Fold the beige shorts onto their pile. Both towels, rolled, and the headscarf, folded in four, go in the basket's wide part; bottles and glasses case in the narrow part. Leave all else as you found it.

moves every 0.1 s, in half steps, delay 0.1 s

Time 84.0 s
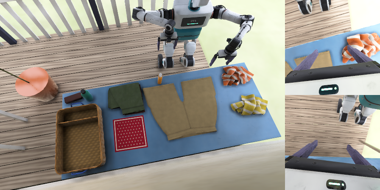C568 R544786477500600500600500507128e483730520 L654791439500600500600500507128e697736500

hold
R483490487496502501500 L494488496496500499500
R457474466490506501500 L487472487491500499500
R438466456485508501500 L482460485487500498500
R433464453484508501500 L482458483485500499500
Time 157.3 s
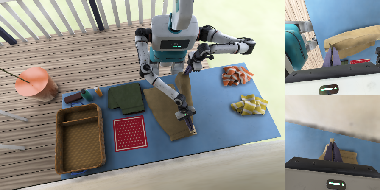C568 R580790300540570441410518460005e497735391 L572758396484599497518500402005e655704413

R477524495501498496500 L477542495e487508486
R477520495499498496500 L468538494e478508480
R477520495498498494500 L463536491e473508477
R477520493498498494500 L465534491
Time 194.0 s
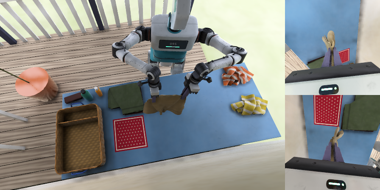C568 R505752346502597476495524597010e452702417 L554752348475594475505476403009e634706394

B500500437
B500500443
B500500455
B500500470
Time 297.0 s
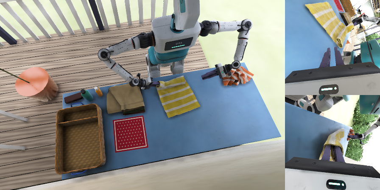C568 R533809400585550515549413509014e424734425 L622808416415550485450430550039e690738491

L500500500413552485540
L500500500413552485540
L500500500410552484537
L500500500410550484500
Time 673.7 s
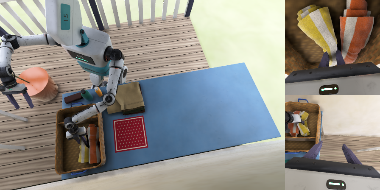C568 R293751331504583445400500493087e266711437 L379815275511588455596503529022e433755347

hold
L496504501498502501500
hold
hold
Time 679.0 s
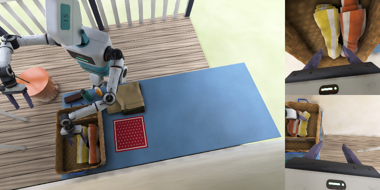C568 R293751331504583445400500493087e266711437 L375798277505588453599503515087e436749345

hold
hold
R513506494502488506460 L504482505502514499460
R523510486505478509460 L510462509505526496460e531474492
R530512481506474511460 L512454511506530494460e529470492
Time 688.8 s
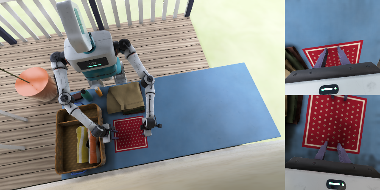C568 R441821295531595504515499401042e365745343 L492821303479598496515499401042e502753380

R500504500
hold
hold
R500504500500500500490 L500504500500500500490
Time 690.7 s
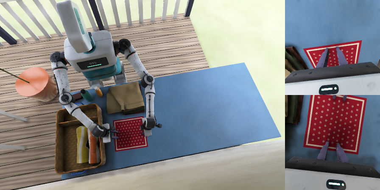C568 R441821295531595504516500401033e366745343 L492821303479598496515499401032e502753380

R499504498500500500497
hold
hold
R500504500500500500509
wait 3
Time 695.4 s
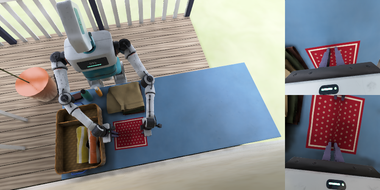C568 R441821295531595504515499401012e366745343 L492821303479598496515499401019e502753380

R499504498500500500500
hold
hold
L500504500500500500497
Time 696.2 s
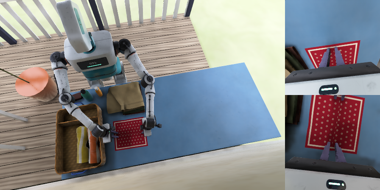C568 R441821295531595504515499401021e366745343 L492821303480598496515499401011e502753381

R500504500501500502490
hold
R500504500500500500494
hold
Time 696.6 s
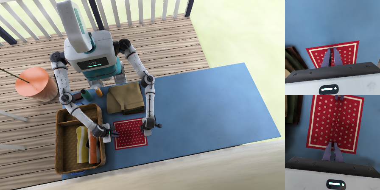C568 R441821295531595504515499401004e366745343 L492821303480598496515499401011e502753381

R498504501500500500509
hold
hold
hold
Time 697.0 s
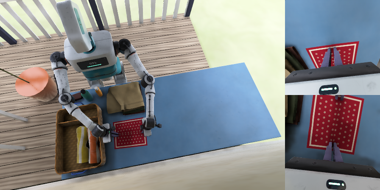C568 R441821295531595504515499401013e366745343 L492821303480598496515499401011e502753381

R499504498
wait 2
R500504500500500500493 L500504500500500500494
R500504500500500500493 L500504500500500500494
R500504500500500500494 L501504502500500500494
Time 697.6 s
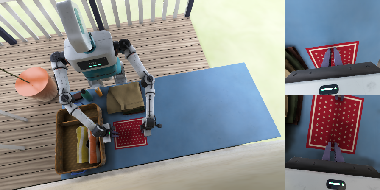C568 R441821295531595504515499401013e366745343 L492821303480598496515499401011e502753381

hold
R497504499500500500495
R497504499
hold
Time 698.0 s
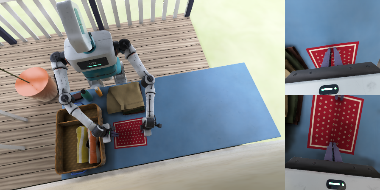C568 R441821295531595504515499401004e366745343 L492821303480598496515499401003e503753381

hold
L502504499
hold
hold
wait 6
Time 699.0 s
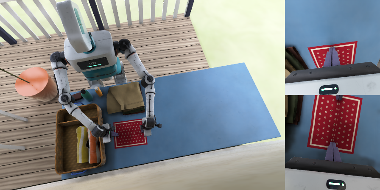C568 R441821295531595504515499401000e366745343 L492821303480598496515499401001e503753381

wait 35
R499488498498500501500 L502488499498500501500
R499472498496500501500 L501470497496500499500e520484508
R501460497494500500500 L501460497496500499500
R502460499493500498500 L500460500496500499500
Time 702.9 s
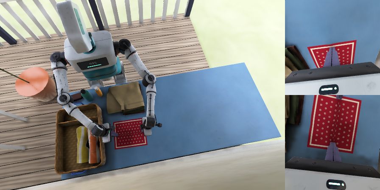C568 R441816295531595501515497401000e363742342 L492816303480598494515497401001e506750382

R499462498 L499462498494500500500
R499464498496500499500 L501466497496500499500
R500478500 L502478499
L500492500498500501500
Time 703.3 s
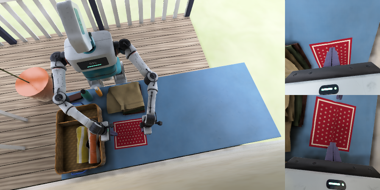C568 R441809295532595498515493401000e360737341 L492809303481598491515494401001e508748384

hold
L500502500
hold
R500500500
R500500500500500500540 L500500500500500500540
R500500500500500500540 L500500500500500500540
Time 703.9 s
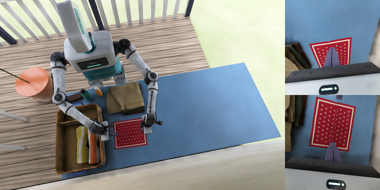C568 R441809295532595498515493401000e360737341 L492809303480597490515493401001e509748384

R500500500500500500540 L500500500500500500540
R500500500500500500538 L500500500500500500540
L500500500500500500520
hold
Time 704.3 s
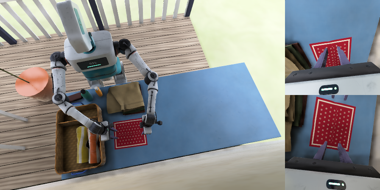C568 R441809295532595498515493401046e360737341 L492809303480597490515493401040e509748384

hold
hold
hold
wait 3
R499516503502500506500 L504518501504500488500
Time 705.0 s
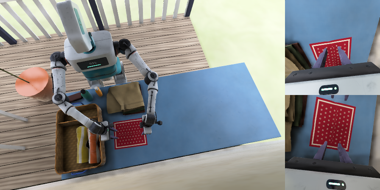C568 R441809295532595498515493401046e360737341 L492809303480597490515493401046e509748384

R499530503505502513500 L507534502511500477500
R499536504505502515500 L506538500512500475500
R498534505505502513500 L509534501511500475500
R497532503503502509500 L505530502507500485500
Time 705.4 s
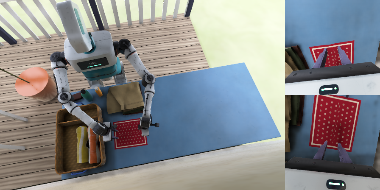C568 R440816296522598502515498401046e369740344 L494817303498600498514498401046e502749379

R500528500 L501526502
R500524500502500499500 L500526500
R500522500502500499500 L500524500
R499514498 L500514500
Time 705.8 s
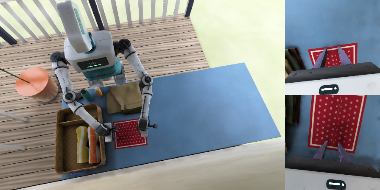C568 R440821296521598503514500401046e373744346 L494822303500600500514500401046e499751378

L500506500502500499500
hold
R500506500 L500506500
R500506500500500500490 L500506500500500500490
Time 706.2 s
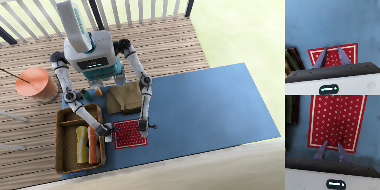C568 R440821296521598503514500401046e374744346 L494822303500600500514500401045e499751378

hold
hold
hold
R500506500500500500497
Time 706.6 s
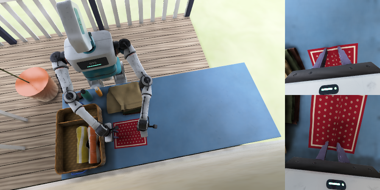C568 R440821296521598503514500401036e373744346 L494822303500600500514500401045e499751378

hold
hold
L500506500500500500497
hold
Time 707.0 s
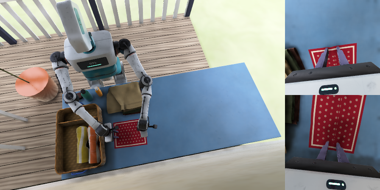C568 R440821296521598503514500401033e373744346 L494822303500600500514500401033e499751378

hold
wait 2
R500506500500500500490 L500506500500500500490
hold
L503506501
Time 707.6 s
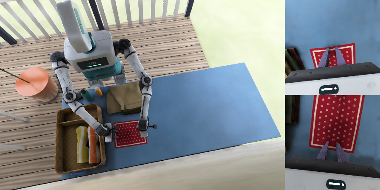C568 R440821296521598503514500401030e373744346 L494822303500600500514500401023e499751378

hold
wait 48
R499506498500500500490 L502506499500500500490
hold
hold
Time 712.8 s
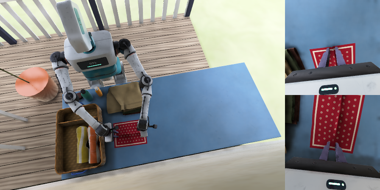C568 R440821296521598503514500401023e373744346 L494822303500600500514500401023e499751378

hold
R500506500501500502497
L503506501500500500497
R500506500500500500500
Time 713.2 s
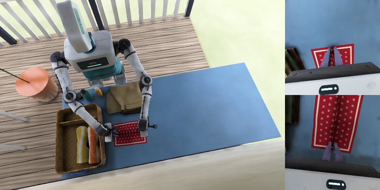C568 R440822296521598503514500401011e374744346 L494822303500600500514500401011e499751378

hold
hold
hold
R500506500500500500495 L502506499500500500495
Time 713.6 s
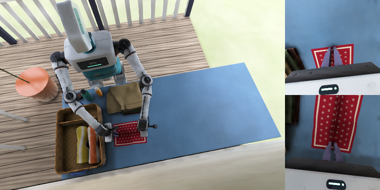C568 R440821296521598503514500401011e374744346 L494822303500600500514500401011e499751378

R500506500500500500495 L502506499502500499495
R500506500500500500495 L500506500502500499495
L502506499500500500500
R500506500500500500495
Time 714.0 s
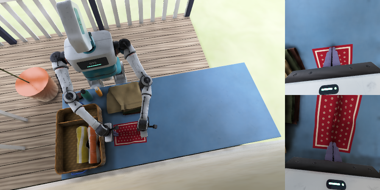C568 R440821296521598503514500401002e373744346 L494822303500600500514500401002e499751378

hold
hold
hold
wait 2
R499492498 L502492499498500501500
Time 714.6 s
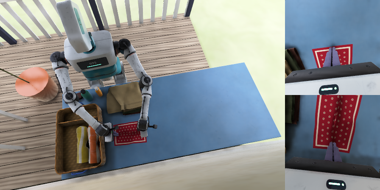C568 R440821296521598502514499401002e373744345 L494822303500600500514500401002e499751378

R501476497498500501500 L502476499496500499500
R501464497496500499500 L502464499
R500462500494500500500 L499462498496500499500
R499464498496500499500 L499464498
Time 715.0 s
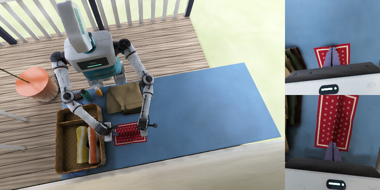C568 R440815295521598500514497401002e369740344 L494816303501600497514497401002e502749379

R499466498497500499500 L500466500496500499500
R500480500 L500480500
L500494500
hold
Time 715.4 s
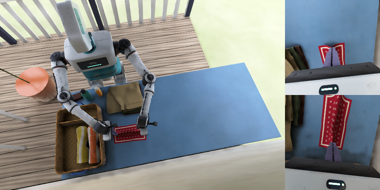C568 R440810295521598498514495401002e367737343 L494811303501600495514495401002e504747380

R500500500498500501500
hold
hold
hold
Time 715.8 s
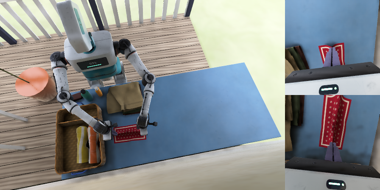C568 R440810295521598498514494401002e367737343 L494811302501600495514495401002e504747380

hold
R502482495496500499500 L502482495496500499500
R505464490490500497500 L505464490489500499500e520480510
R506456487487500498500 L504456488487500498500e522482514
R504458488487500498500 L505458490487500498500e521484512
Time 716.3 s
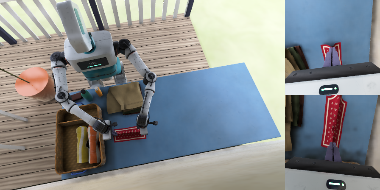C568 R441804293522597491514488402002e365733342 L495805301502599488514488402002e507744382

R504458488489500498500 L506458487489500499500e515488512
R504460488489500498500 L506458487489500499500e515486512
R506458485487500498500e494468502 L504458488487500498500e515484512
R504460488489500499500 L505462490489500498500e512492511
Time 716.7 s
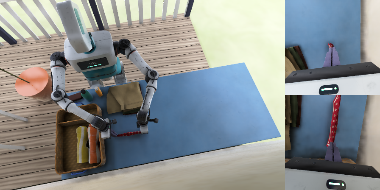C568 R442795291524596482514479403002e362726342 L496795298503598479514479403002e511741384

R504474492494500500500 L504476492493500498500e506492504
L501494497e504498505
R500502500
hold
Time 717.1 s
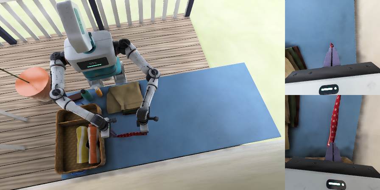C568 R443792290524595480514476404002e362724342 L496792297504597476513476404002e511740385

hold
hold
hold
hold
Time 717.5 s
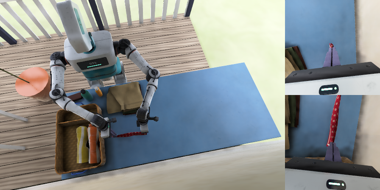C568 R443792290524595480514476404002e362724342 L496792297504597476513476404002e511740385

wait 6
R499502517504500501500 L499502517504498501500
R498504532509498501500 L500504536510498503500
R498504539511498501500 L498504543511500502500
R498504539511500502500 L497506541511500502500
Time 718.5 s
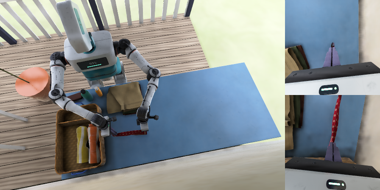C568 R443792295524596485515481403002e361724342 L496793303503598481514481403002e513741387

R498506539511500502500 L497506541511498502500
R500504538513498502500 L500504542511498502500
R498504539513498502500 L500504542513498500500
R498506539511498502500 L497506541513498502500
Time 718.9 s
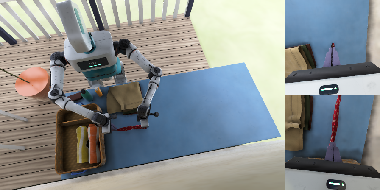C568 R442793304522597494516490402002e360724341 L496794312502599490516490402002e516742390

R497508541511498501500 L498508543511498502500
R498510543509498501500 L499510547509498501500
R498512543509498501500 L495512548509498501500
R499512540510498503500 L497510546510498503500
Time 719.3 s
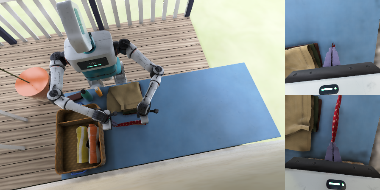C568 R442795313521598501517497402002e358725341 L495796323501600497518497402002e519743394

R500506525507498502500 L499506528
hold
R498500501 L500500500502500499500
hold
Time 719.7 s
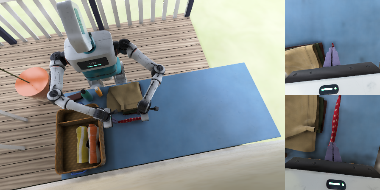C568 R442796316520598504518500402002e358726341 L495797326500600500518500402002e521744395

hold
hold
hold
hold
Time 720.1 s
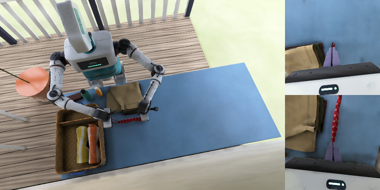C568 R442796316520598504518500402002e358726341 L495797326500600500518500402002e520744395

R501508497 L499508498
R501518496 L501518496
R501522496 L501522496
R502520493 L502522493
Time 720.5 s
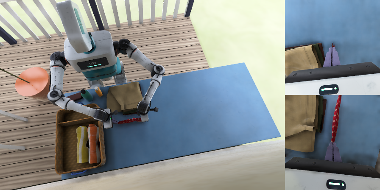C568 R442799316520598504518500402002e358727341 L495800325500600500518500402002e520745395

R504522486 L504522486
R503526478 L505524477
R504526473 L505526473e486500484
R505526473 L504526473
